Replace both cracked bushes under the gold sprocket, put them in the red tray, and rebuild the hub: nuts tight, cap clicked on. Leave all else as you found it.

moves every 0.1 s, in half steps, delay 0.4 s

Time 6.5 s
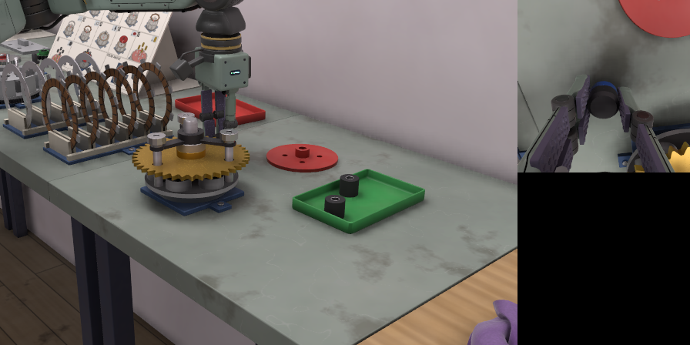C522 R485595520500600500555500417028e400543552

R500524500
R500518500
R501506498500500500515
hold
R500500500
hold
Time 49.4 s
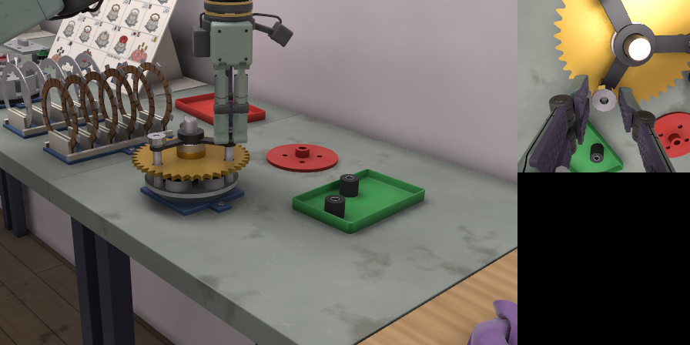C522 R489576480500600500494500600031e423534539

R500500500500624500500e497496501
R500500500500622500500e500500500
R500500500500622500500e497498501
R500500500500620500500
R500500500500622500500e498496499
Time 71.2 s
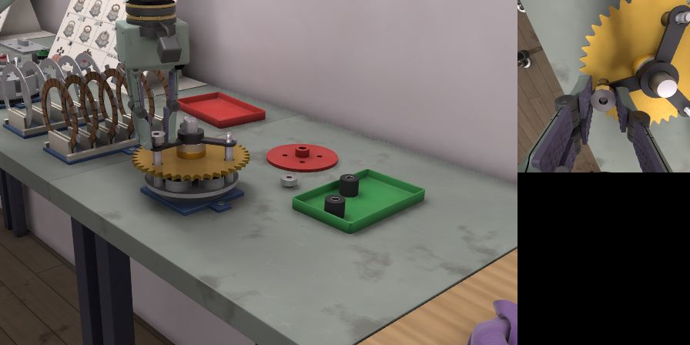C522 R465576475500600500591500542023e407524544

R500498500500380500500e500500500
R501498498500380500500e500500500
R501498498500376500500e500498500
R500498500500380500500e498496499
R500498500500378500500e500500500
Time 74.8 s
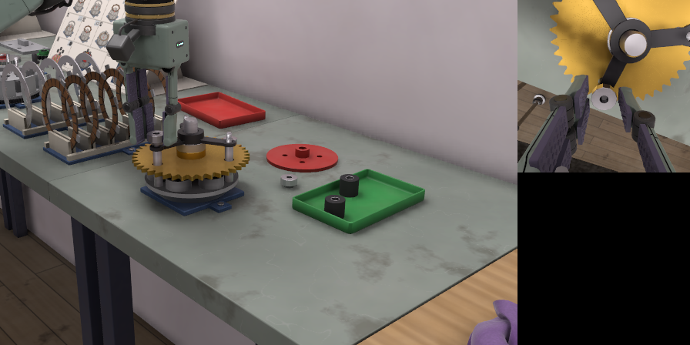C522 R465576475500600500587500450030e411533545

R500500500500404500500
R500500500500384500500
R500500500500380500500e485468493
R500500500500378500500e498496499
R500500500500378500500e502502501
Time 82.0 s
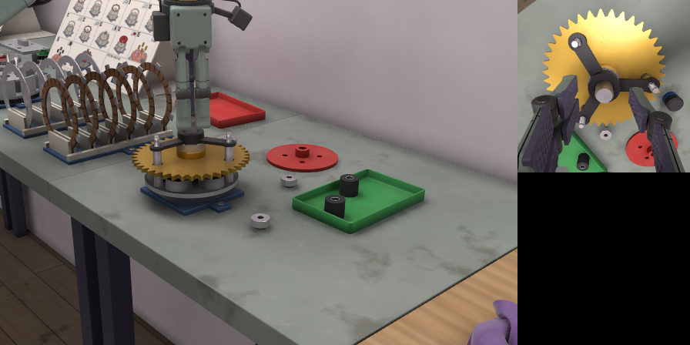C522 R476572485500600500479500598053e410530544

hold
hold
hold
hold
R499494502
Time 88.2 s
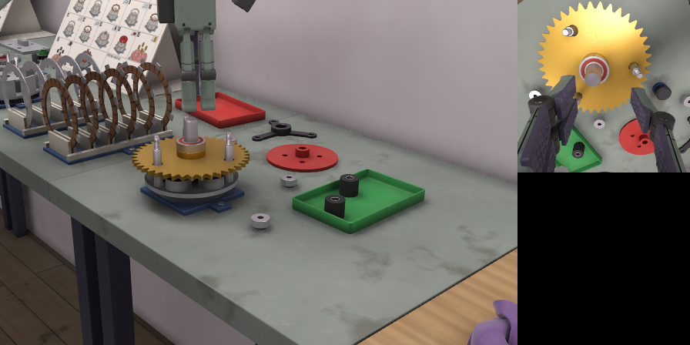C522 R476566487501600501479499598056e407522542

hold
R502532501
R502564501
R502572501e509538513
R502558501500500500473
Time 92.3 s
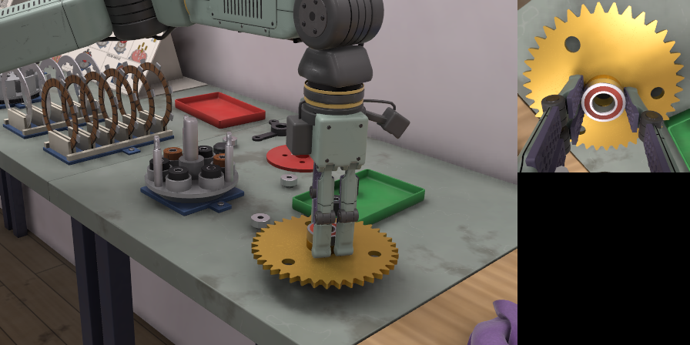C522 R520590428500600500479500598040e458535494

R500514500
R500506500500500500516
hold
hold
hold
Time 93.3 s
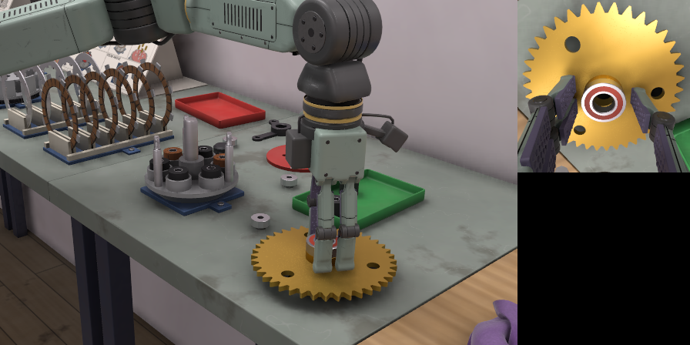C522 R519594429500600500479500598057e458537495

R497438505500500500483
R479418525
R461422551
R445432572500502500500
R435446584
R431458589499502502500e439482589
R430464591499502502500e435488584
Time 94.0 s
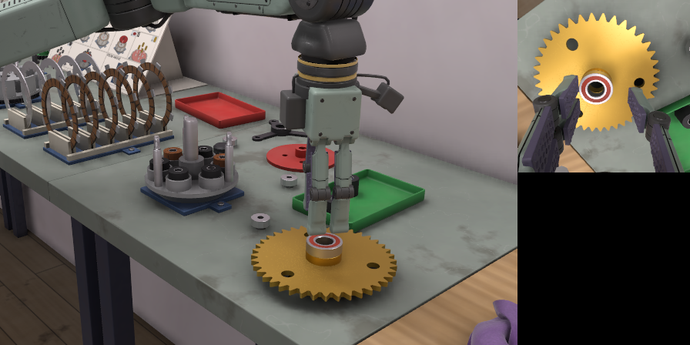C522 R517581432500600500479500598047e456531496

R429470592501502503500e430490581
R426472593e423490577
R428476591501502503500e421496573
R426478593e415502569
R432484587502502501500
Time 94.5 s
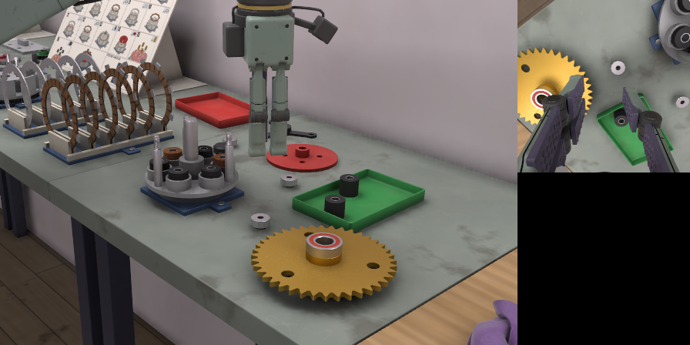C522 R499568455501600500481500598040e441524518

R440492576502502501500
R455500556
R470506540499502502500
R484506521
hold
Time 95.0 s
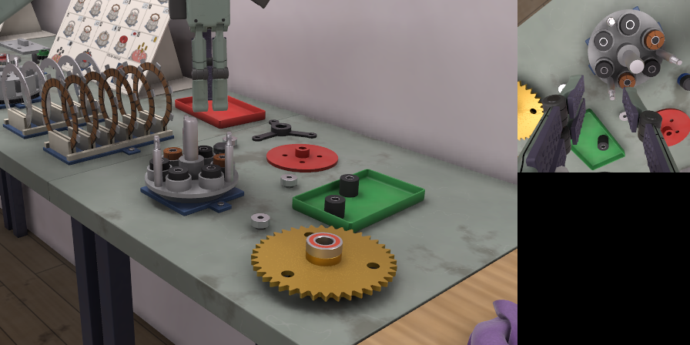C522 R481562478501600500482500598040e419523537

hold
hold
R497504505502540501493
R491508511502582501500e502522508
R488508516500604500500e487518513
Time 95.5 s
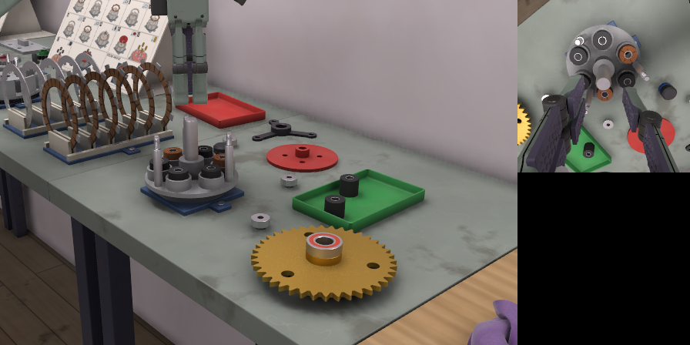C522 R476563485501600500483500599040e410525543

R484506518500612500500e476504511
R480506520500614500500e469496511
R478508524500614500500e468502513
R479514525499612502500e468504513
R483522520500594500500e472506511
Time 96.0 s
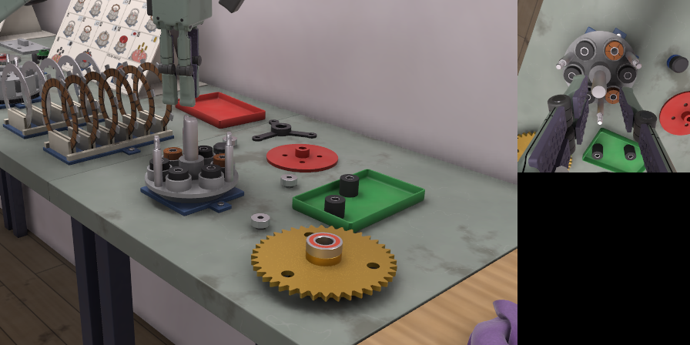C522 R474564488500600500542500591033e409529544

R490544512500558500500e475504510
R494566506e485514509
R499562502
R500544500500500500500
R500524500
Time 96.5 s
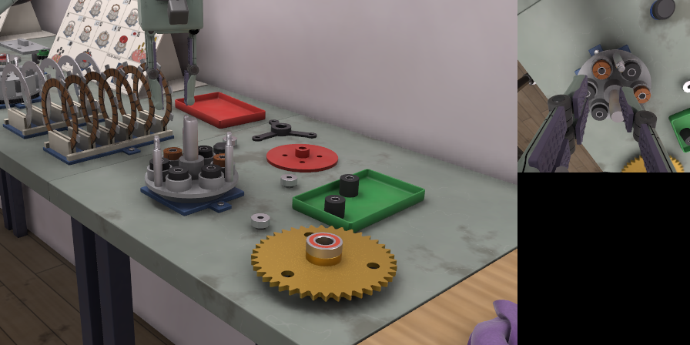C522 R468569493501600500598499520033e401529548

hold
hold
hold
R500514500
R500528500
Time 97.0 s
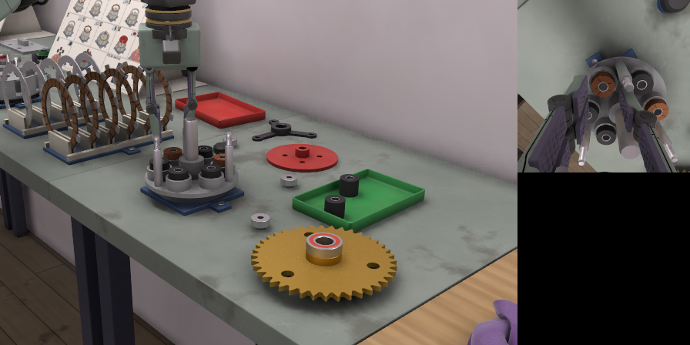C522 R468581493500600500599500516033e399533550

R500534500
R500530500
R500518500
hold
hold
R500500500500500500482
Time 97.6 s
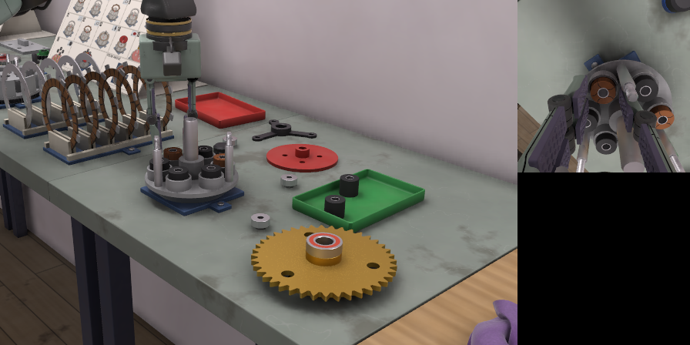C522 R468585493500600500599500516033e399536550

hold
hold
hold
hold
hold
hold
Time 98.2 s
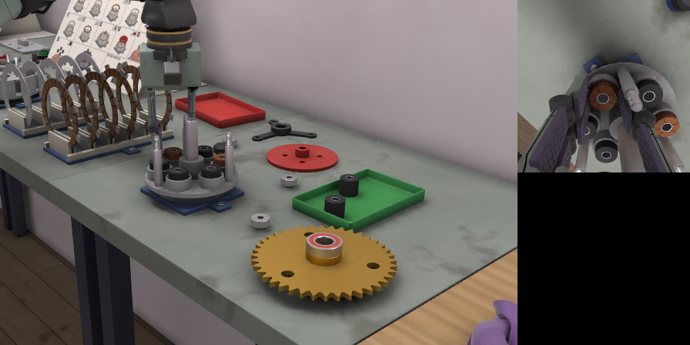C522 R468588493500600500599500516031e399537551

hold
R498496499
R498478499
R498458499
R500448500
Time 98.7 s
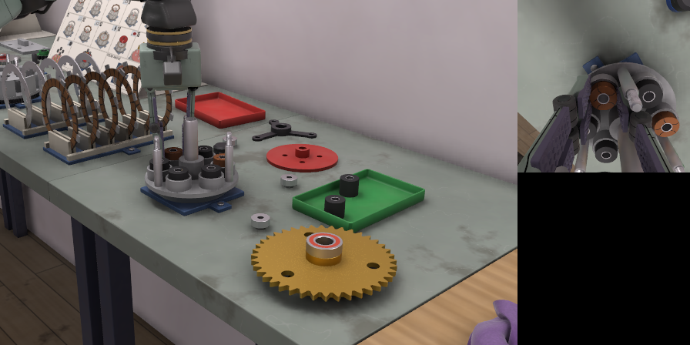C522 R468588493500600500599500516026e399537551

R500466500
R500484500
R500494500
hold
hold
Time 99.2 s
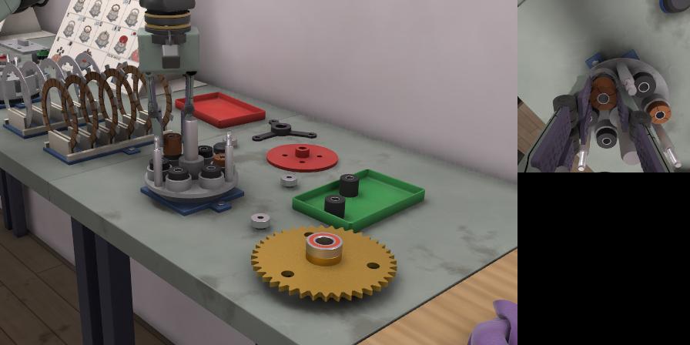C522 R468581493500600500599500516026e399533550

hold
R500456500
R502418508
R509428546
R517468589
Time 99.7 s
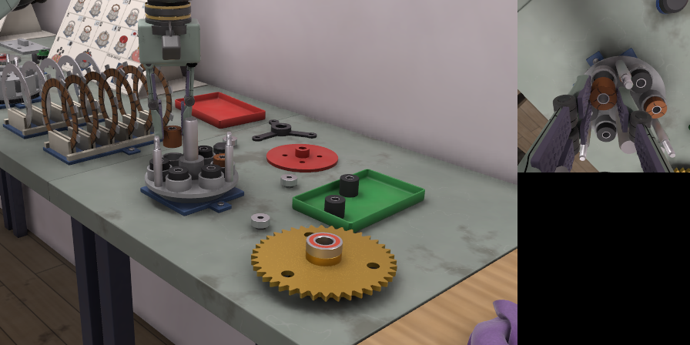C522 R468579493500600500599500516026e399532549

R523498612
R524508619e469506508
R523514617e469492504
R524516619e479498503
R524520619
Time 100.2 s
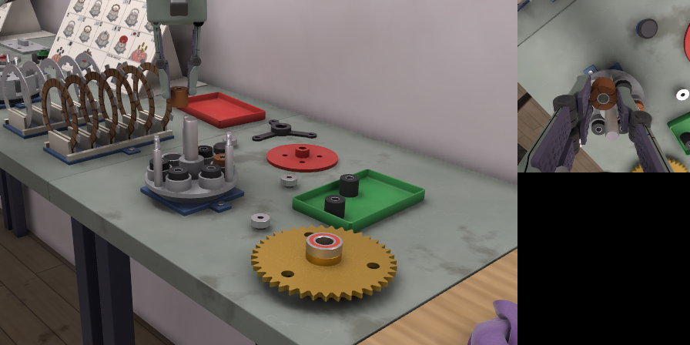C522 R470566506500600499599500516026e396529549

R523524617
R523526617
R523528617
R522534614
R521538601
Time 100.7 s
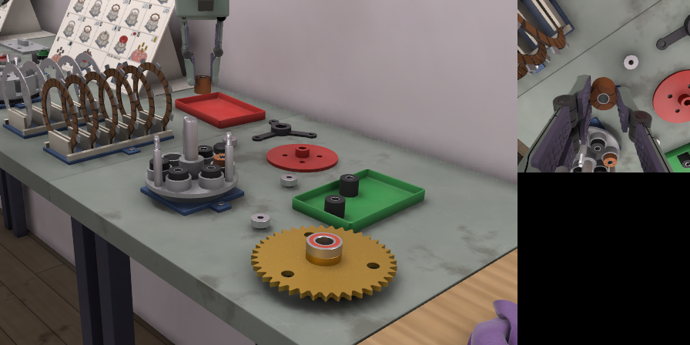C522 R477570536500600499599500516026e390531551

R517546585
R513548558
R507540530
R504530509
hold
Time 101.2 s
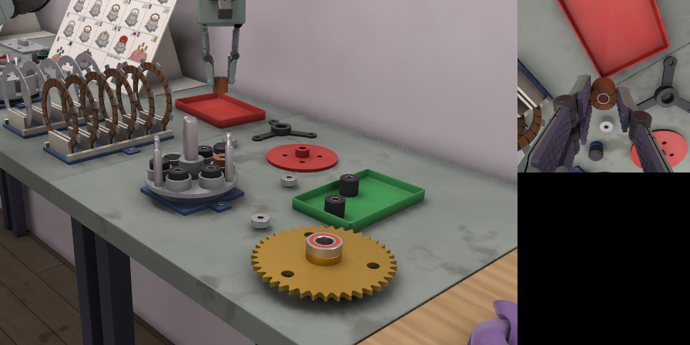C522 R482579565500600499599500516026e395537552

R500504500
hold
hold
R501518498
R501536498
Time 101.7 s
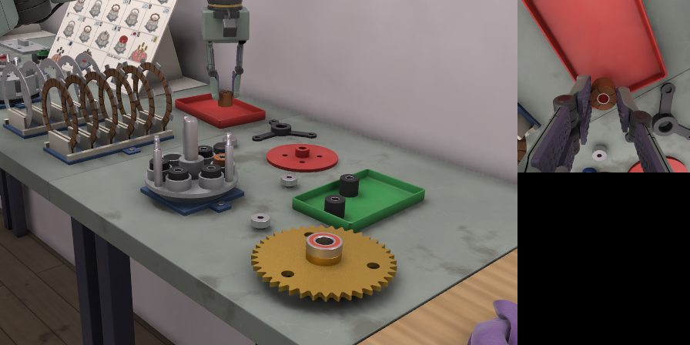C522 R484587571500600500599500516026e397541552

R500540500
R500530500
R500516500
R500506500500500500517
hold
hold
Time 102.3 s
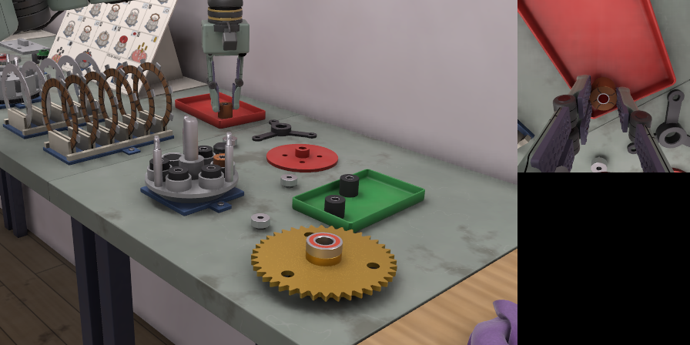C522 R484593571500600500599500516026e396544553

hold
hold
hold
hold
hold
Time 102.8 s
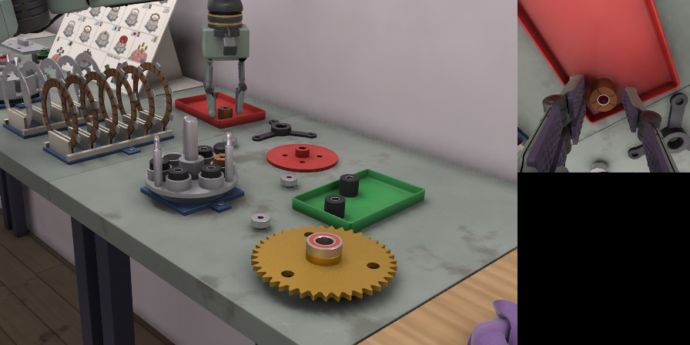C522 R484595571500600500599500516043e396545553

R500480500
R504460493
R523454460
R543464425
R557474403
R563482393
R564488392
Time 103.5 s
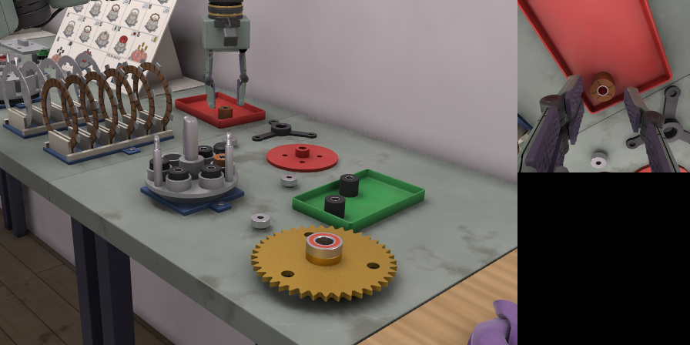C522 R484589569500600500599500516043e396543553

R564490392
R564492392
R563494393
R563496393
R564498392
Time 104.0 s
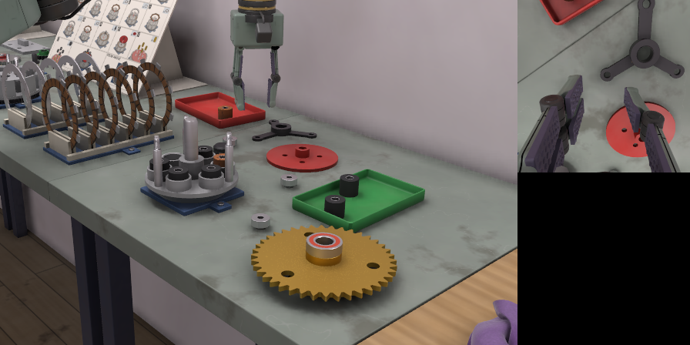C522 R500583543500600500599500516043e409539547

R564498392
R563500393
R561502397
R558506397
R550510414
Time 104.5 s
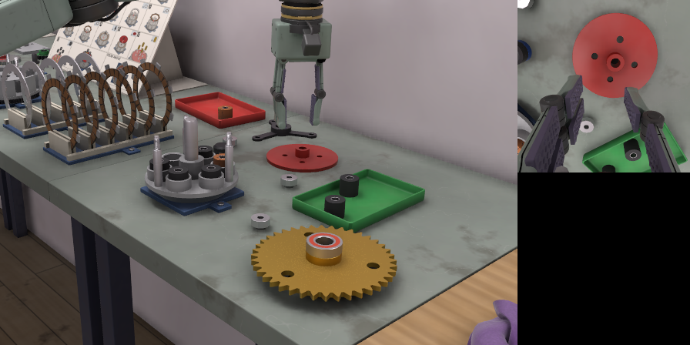C522 R515582517500600500599500516043e429537536

R541516429
R525520461
R508520488
R501514503
R499506502
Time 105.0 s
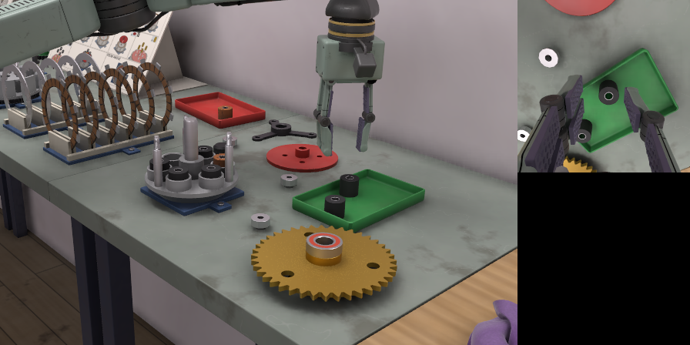C522 R532584488499600500599501516043e446537517

hold
hold
R499512502
R497526501
R497532501
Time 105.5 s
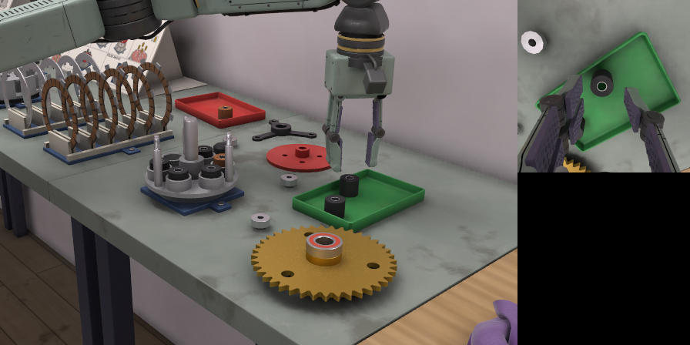C522 R534587485500600500599500516043e449539514

R497526501500500500472
R498514499
R500506500
hold
hold
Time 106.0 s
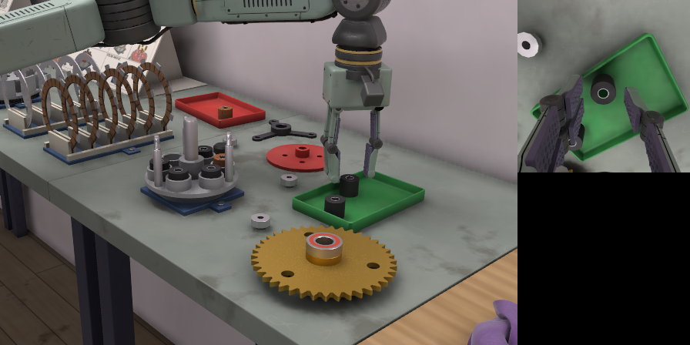C522 R533592485500600500599500516043e449541515

hold
hold
hold
R500496500
R500476500
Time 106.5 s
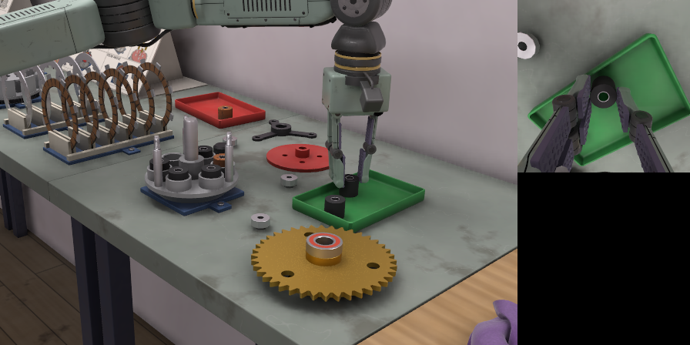C522 R533593485500600500599500516026e449542516

R493450500
R462430504
R425422509
R395430516
R378444517
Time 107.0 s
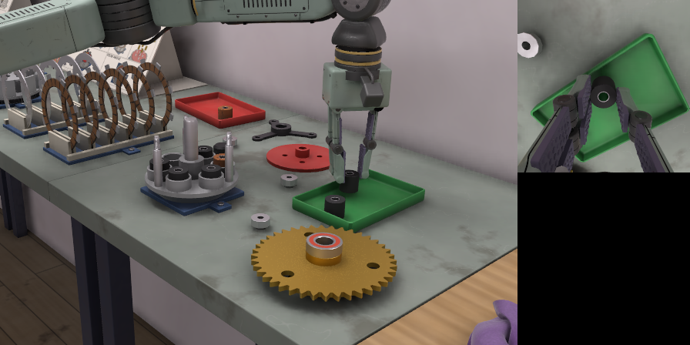C522 R533590485500600500599500516026e449541515

R372460515e413482573
R369466516
R366472517
R368476518
R366488517
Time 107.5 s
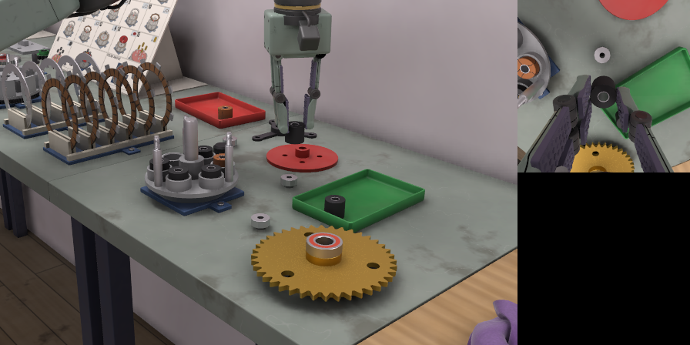C522 R509573488501600500599499516026e434531529

R378504517
R423538510
R469566504
R496570500
R500550500
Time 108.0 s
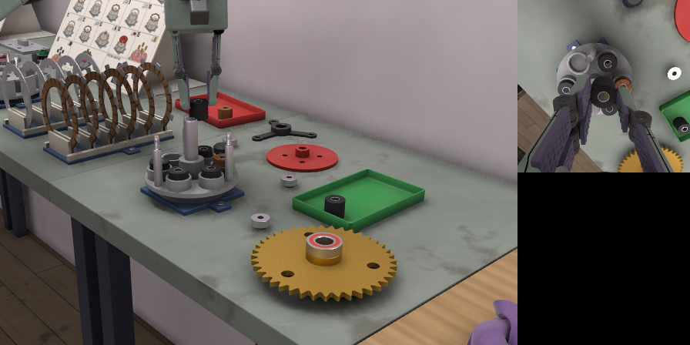C522 R475567492502600500599498516026e408528545

R500524500
hold
R500500500
hold
hold
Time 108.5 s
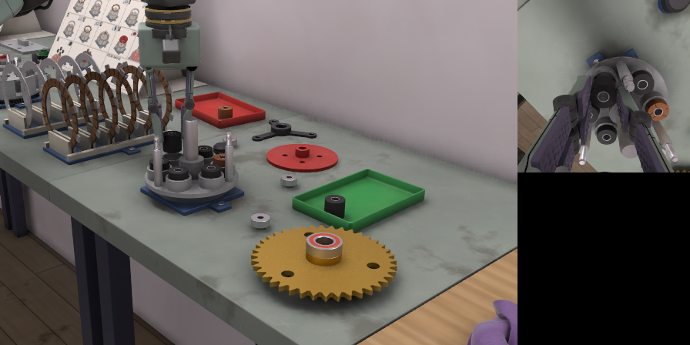C522 R468581493500600500599500516026e400535550

R500504500
R501508498
R501512498
R500514500
R500520500
R500524500
R500528500
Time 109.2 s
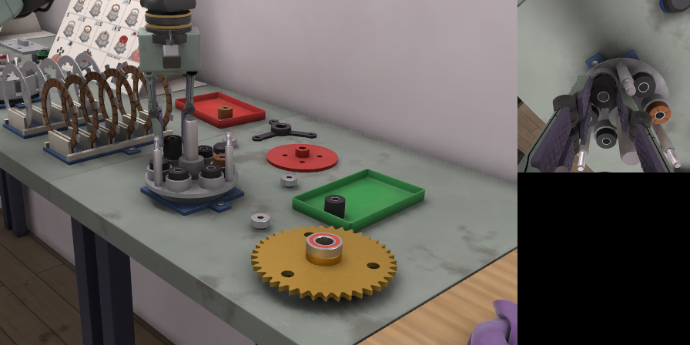C522 R468582493500600500599500516026e399536550

R499532502
R499534502
R500530500
R500528500
R500522500
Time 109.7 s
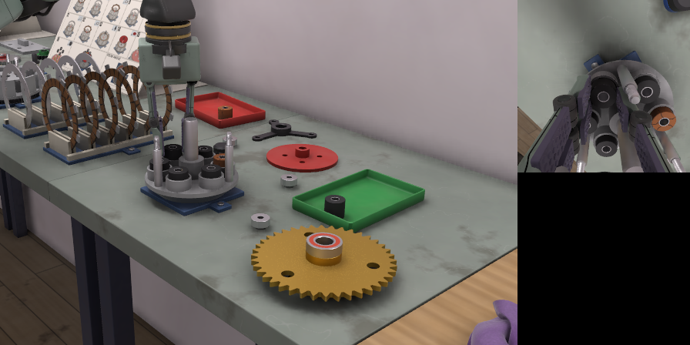C522 R468586493501600500599499516026e399538551

R500510500
R500500500
R500498500
hold
hold
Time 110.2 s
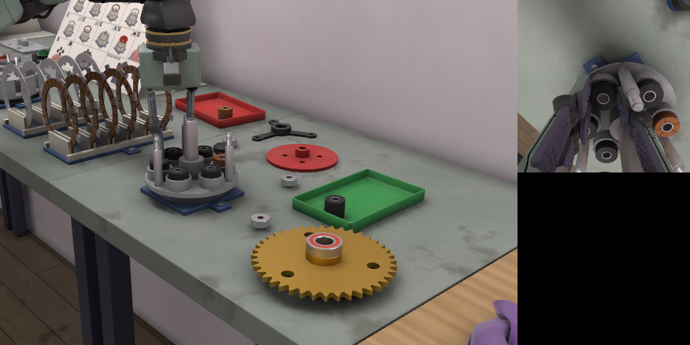C522 R468588493500600500599500516026e400539551

R500498500500500500510
R500498500500500500507
hold
hold
R500484500
R500456500
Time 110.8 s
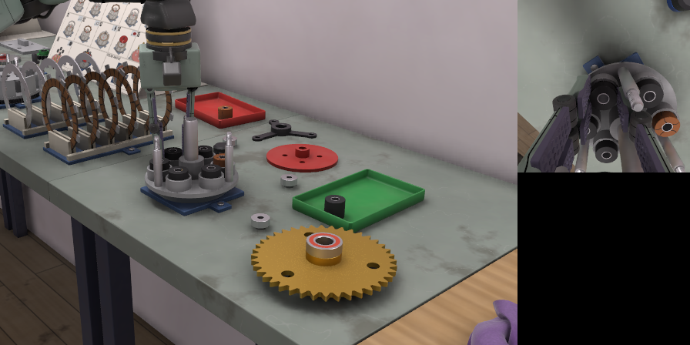C522 R468588493500600500599500516026e399539551

R500426500
R500404500
R507412497500524500500
R520448494502568501500e524478485
R533482490501600503500e536492485
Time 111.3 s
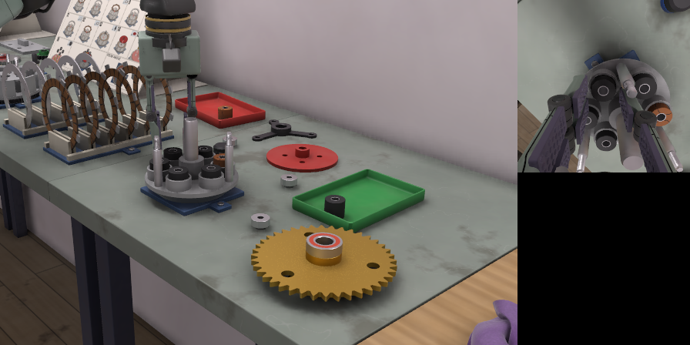C522 R468581493500600500599500516033e399536550

R536494488499612502500e536494485
R537498486500616500500e537500486
R538500489501618498500e533498485
R538502489500618500500e539510487
R538502489500616500500e533502485
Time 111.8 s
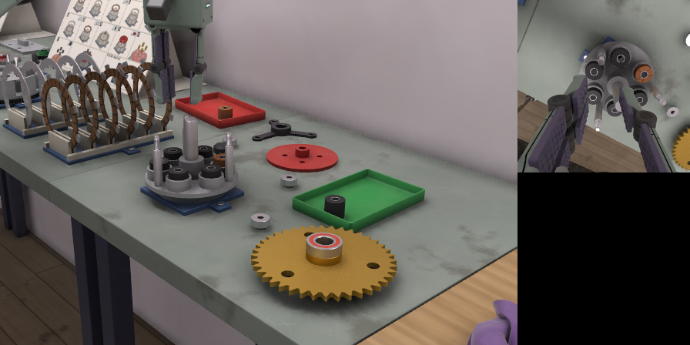C522 R472566492500600500597500475033e404529547

R536506488500616500500e532508487
R534510488501612498500e535524489
R524528492500586500500
R512556496500544500500
R503566499
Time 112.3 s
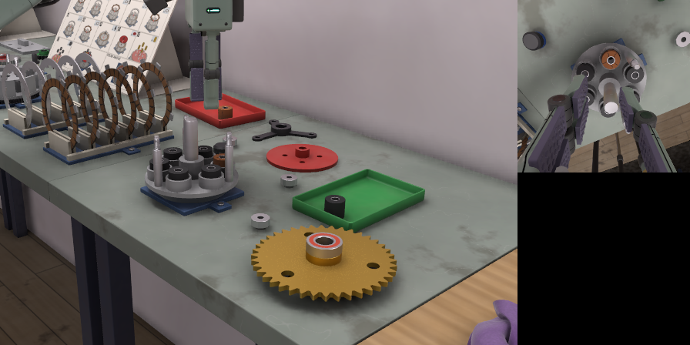C522 R482566489499600500524500403033e414529543

R500556500
R500534500
hold
hold
R499500502
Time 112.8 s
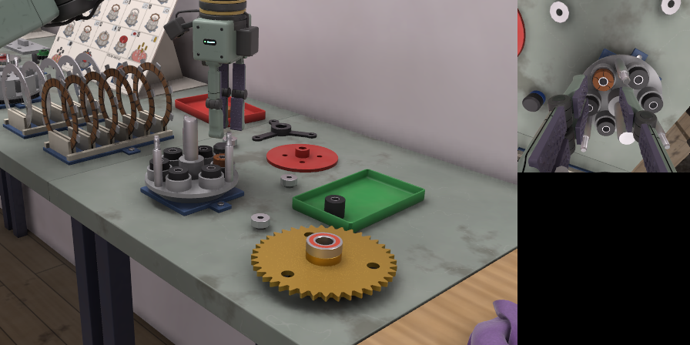C522 R487576487500600500464500407033e420538542

hold
R500508500
R500522500
R499532502
R499534502
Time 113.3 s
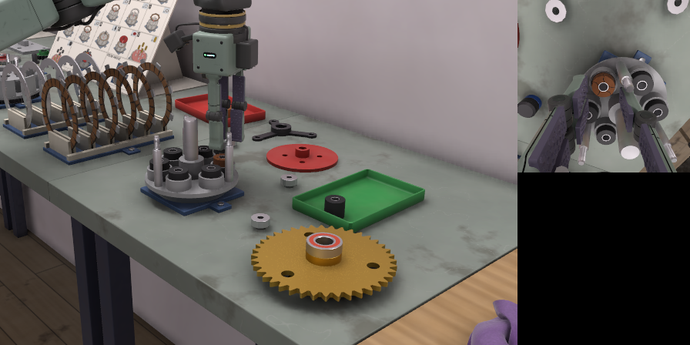C522 R487580487500600500465500406033e419540543

R500526500
hold
hold
hold
R500500500500500500482
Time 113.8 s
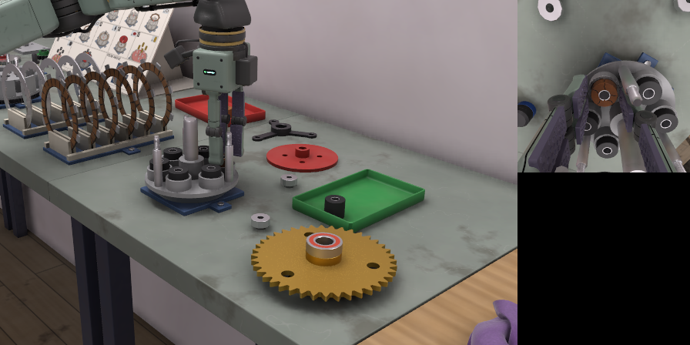C522 R487587487500600500465500406033e419543544

hold
hold
hold
hold
hold
hold
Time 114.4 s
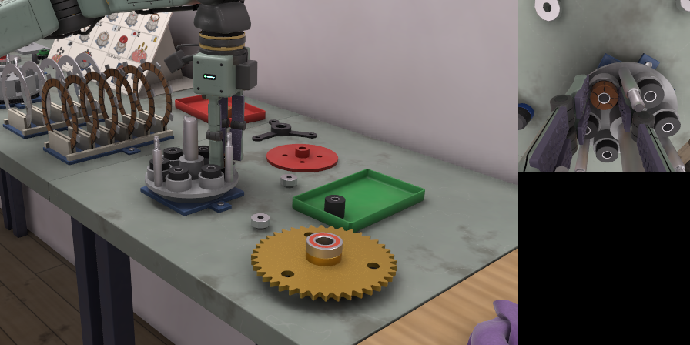C522 R487588487500600500465500406027e419544544

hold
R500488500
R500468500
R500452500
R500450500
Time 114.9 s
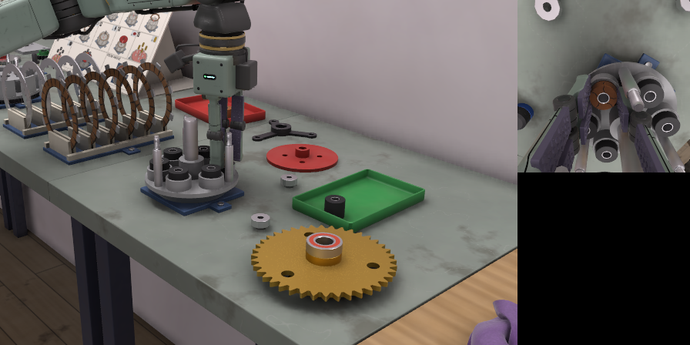C522 R487588487500600500465500406026e419544544

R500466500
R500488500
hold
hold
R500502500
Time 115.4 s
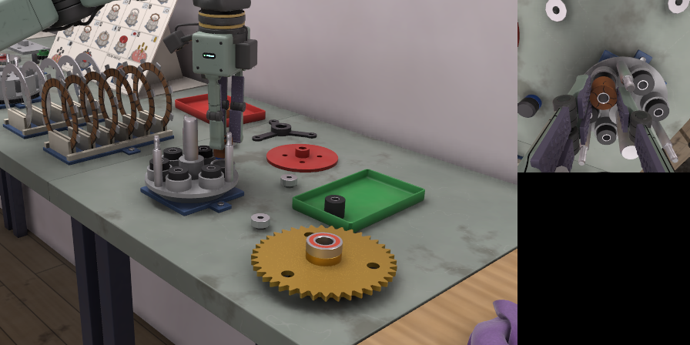C522 R487580487500600500465500406026e419540543

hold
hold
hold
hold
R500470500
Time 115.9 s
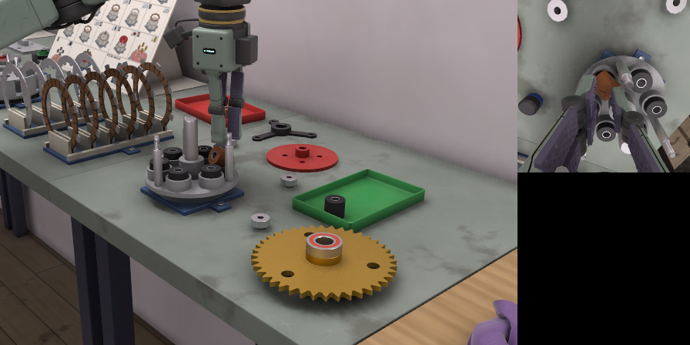C522 R487579487500600500465500406015e419539543

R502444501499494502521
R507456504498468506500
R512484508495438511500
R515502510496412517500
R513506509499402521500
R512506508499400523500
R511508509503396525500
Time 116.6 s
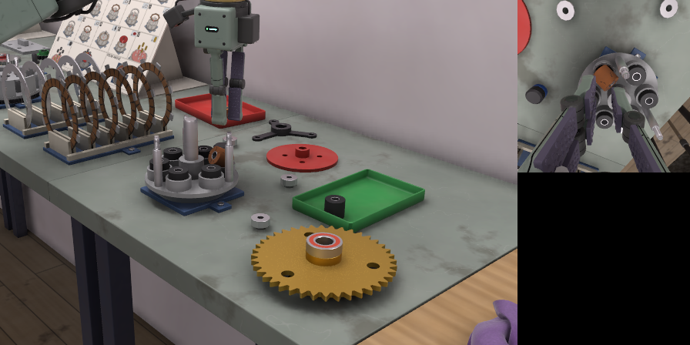C522 R487571488498600499473499404019e420535541

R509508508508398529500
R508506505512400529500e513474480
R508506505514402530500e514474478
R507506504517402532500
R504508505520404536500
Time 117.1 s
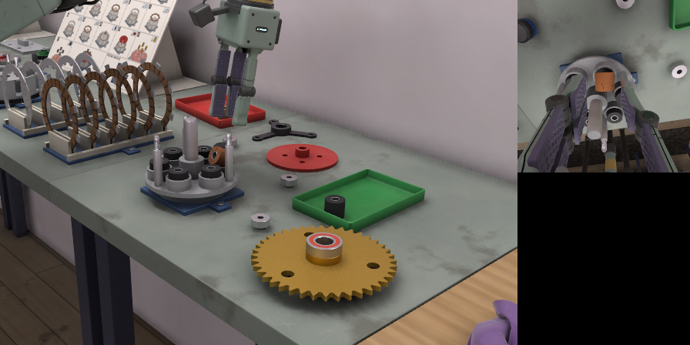C522 R491573490483598490557501418036e423531538

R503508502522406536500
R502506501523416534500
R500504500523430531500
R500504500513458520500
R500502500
